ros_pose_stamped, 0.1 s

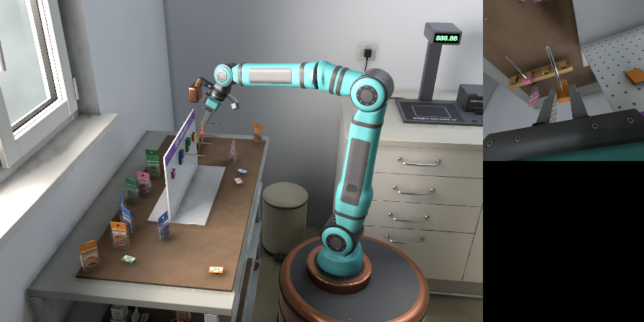R 642 -133 1002, 44 2 -90, -1 100 2, 21. Camera 76 1535 1768, 21 -85 -48, -97 -24 -1
pose: {position: {x: 0.6421, y: -0.1331, z: 1.0022}, orientation: {x: -0.002, y: 0.974, z: 0.010, w: 0.227}}
gripper: {position: 0.0208}

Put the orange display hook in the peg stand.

pose: {position: {x: 0.6077, y: -0.0756, z: 1.0384}, orientation: {x: -0.007, y: 0.977, z: 0.007, w: 0.214}}
gripper: {position: 0.0000}
